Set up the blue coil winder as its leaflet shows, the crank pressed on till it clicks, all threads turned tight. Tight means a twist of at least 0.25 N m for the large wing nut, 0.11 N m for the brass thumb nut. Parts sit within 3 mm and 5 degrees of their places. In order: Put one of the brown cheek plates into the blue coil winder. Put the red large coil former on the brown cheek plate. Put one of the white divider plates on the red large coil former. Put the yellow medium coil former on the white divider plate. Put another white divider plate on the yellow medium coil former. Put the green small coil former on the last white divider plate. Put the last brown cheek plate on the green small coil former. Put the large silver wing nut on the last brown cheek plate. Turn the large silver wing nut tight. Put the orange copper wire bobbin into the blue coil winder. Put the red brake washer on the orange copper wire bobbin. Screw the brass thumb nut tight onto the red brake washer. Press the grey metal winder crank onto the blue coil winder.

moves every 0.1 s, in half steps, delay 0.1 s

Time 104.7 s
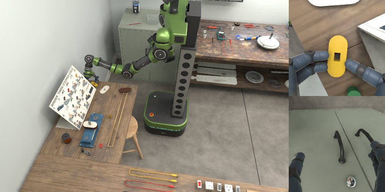C549 R529895762490592539401487506126t500425646i512574647m488574647e557837665 L384849586524596486437504422027t500522628i512478630m488478630e465811587

L502486499
L502478499
L504468501
L514452510500498506500
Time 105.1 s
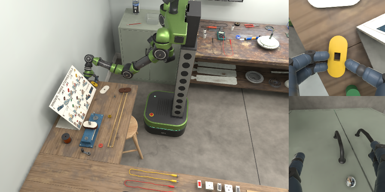C549 R529895762490592539401487506126t500425646i512574647m488574647e557837665 L384846586524596486437504422027t500522628i512479630m488478630e464811587

L528438520502498515500
L543430533504496528500
L554426536507494540500
L561430519510492546500t500494498m500506498
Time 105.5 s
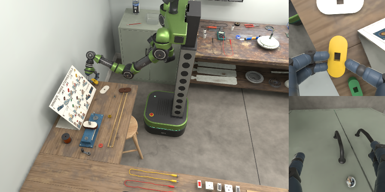C549 R529895762490592539401487506126t500425646i512574647m488574647e557837665 L388838589514598487438499422027t500522628i512479630m488478630e470816588

L560434494509492548500t500493497i500505498m500507497
L549448458507492550500t500492497i500506498m500508497
L537460427505492549500
L525470403500490550500t500491497i500507498m500509496
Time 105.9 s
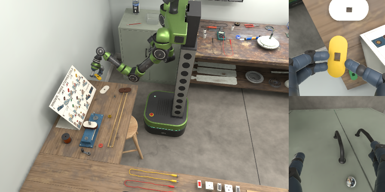C549 R529895762490592539401487506126t500425646i512574647m488574647e557837665 L396828586485599492444485418026t500522628i512479630m488478630e482825585

L520476387497490549500
L515478373492488543500t500495498i500505498m500506497
L514480363490486535500t500495498
L512478356490484522500t500494498m500507497
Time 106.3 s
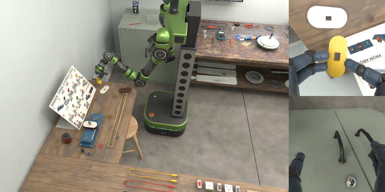C549 R529895762490592539401487506126t500425646i512574647m488574647e557837665 L398824570464593490453472416026t500522628i512479630m488478630e494832577

L510478353488482511500
L509478353489482503500t500494498
L509478353487482501500
L509476351488482499500
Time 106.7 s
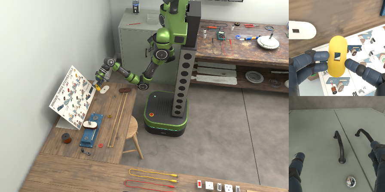C549 R529895762490592539401487506126t500425646i512574647m488574647e557837665 L399821547459589481463465414027t500522629i512479630m488478630e494832571

L509478351488482497500t500493497
L509476351490482497500
L509476353491482493500i500506498m500508497
L509476353496482486500t500492496m500508496
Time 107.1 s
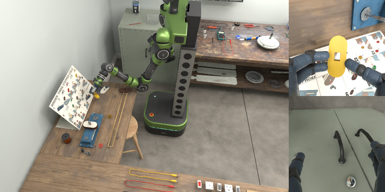C549 R529895762490591539401487506126t500425646i512574647m488574647e557837665 L400817521464589472471460413027t500522629i512479630m488478630e490830564

L507476357500482477500t500491496i500507497m500509496
L507478367507482469500
L505480379515482463500
L502480390520484458500
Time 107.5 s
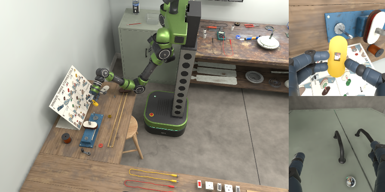C549 R529895762490591539401487506126t500425646i512574647m488574647e557837665 L401815501477593470474465410026t500522628i512479630m488478630e479823553

L501482394523484457500
L496482395525486457500
L492486396524486459500
L483490398525486461500
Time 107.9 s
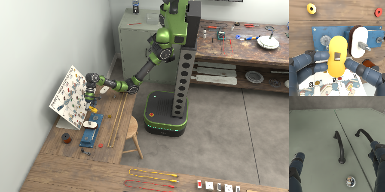C549 R529895762490591539401487506126t500425646i512574647m488574647e557837665 L400813484502598482476483404026t500522628i512479630m488478630e466808540

L476498402525486463500
R502500501 L473510418523488469500
L476522439520490474500
L485520465
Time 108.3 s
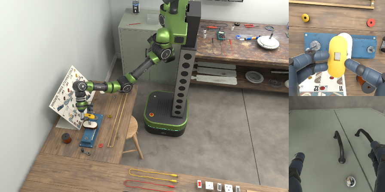C549 R529895762490591539401487506126t500425646i512574647m488574647e557837665 L397813470523597496482501402026t500522628i512479630m488478630e457787529

hold
L499504496501500498500
Lt500495499i500504498m500507497
hold
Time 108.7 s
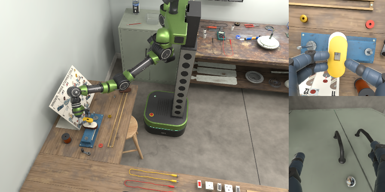C549 R529895762490591539401487506126t500425646i512574647m488574647e557837665 L396816467528596500483505402026t500522629i512479630m488478630e455782527

L501498502
L503498503t500494498m500506497
L505500505500498494500
L509502507502496486500
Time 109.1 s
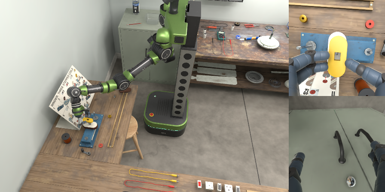C549 R529895762490591539401487506126t500425646i512574647m488574647e557837665 L396816467529596500483505402027t500523629i512479630m488479630e455782527

L507504506502496486500
L505508505503498490500
L503510503
L504512501
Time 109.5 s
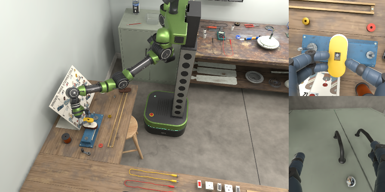C549 R529895762490591539401487506126t500425646i512574647m488574647e557837665 L396817467535594502485507401027t500523629i512479630m488479630e453778527

L504512501
L504512501
L503512503
L501512502
